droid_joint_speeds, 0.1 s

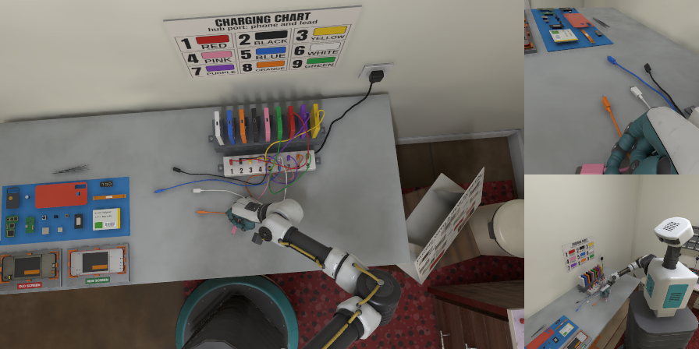R joints -31 61 106 92 -29 -8, 310 -353 842, -6 50 -86, 99 11 -1, 0, tips 18 40 105, 19 51 107, 7 45 62, -10 43 56, -22 42 51. Torso joints 430. Base. Camera 206 -383 2091, 13 -11 -99, -69 -72 -1

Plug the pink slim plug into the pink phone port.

[0.00, 0.00, 0.00, 0.00, 0.00, 0.00, 1.00, 0.000, 0.000, 0.000, 0.000, 0.000, 0.000, 0.000, 0.000, 0.000, 0.000, 0.000, 0.000, 0.000, 0.000, 0.000, 0.000, 0.000, 0.000, 0.00]
